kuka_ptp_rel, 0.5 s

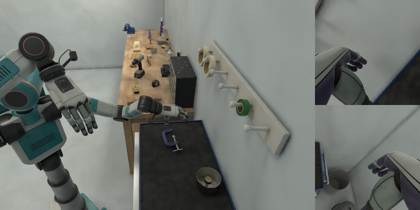R joints 133 10 -76 75 -88 105 -114, 448 54 594, 0 0 -100, 100 0 0, 93, tips 15 -10 122, 21 103 119, 4 105 123, -13 105 119, -28 101 98. L joints 11 47 20 119 8 -92 24, 452 557 244, 15 42 -89, -75 -54 -38, 93, tips 15 10 122, 21 -103 119, 4 -105 123, -12 -105 120, -29 -101 99. Torso joints 554. Camera 920 -143 988, -53 60 -60, 76 66 -1

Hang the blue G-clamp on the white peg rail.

L: PTP_REL {A1 -6.26, A2 -6.58, A3 12.00, A4 -7.16, A5 6.63, A6 -2.23, A7 0.88}
